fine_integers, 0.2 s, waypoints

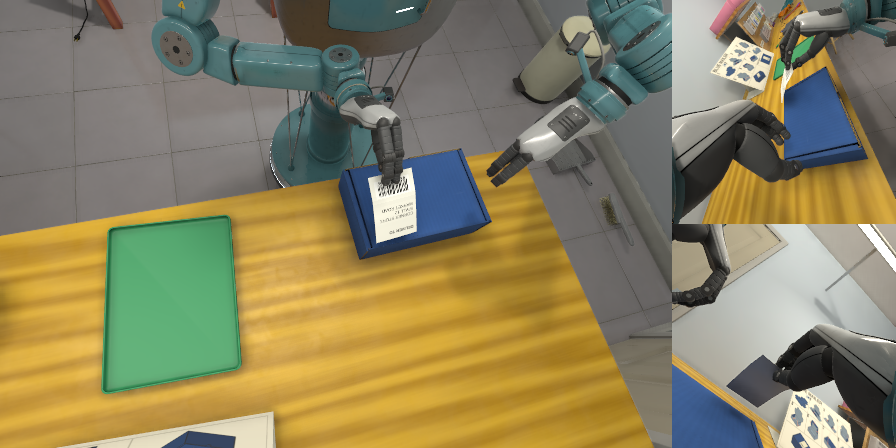R 484 -79 983, 90 5 -43, 43 3 90, 0, tips 15 43 123, 21 53 125, 4 54 124. L 497 129 980, 0 0 -100, -44 90 0, 37, tips 15 -21 124, 21 -73 125, 4 -73 125. Base. Camera 688 -273 1449, -28 18 -94, 22 97 12
48442,-7871,98311,14864,15782,9969,0,1493,4337,12344,2095,5308,12501,387,5423,12441,49745,12939,97974,-7116,30597,9,3747,1493,-2061,12390,2064,-7317,12514,431,-7299,12521,0,0,0

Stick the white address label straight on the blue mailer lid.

47034,-3181,97921,15041,15542,9824,0,1662,5974,11673,1988,3986,11922,437,4793,12143,49740,12942,97978,-7116,30598,-1,3730,1489,-2124,12471,2061,-7321,12512,426,-7335,12527,1,3,0
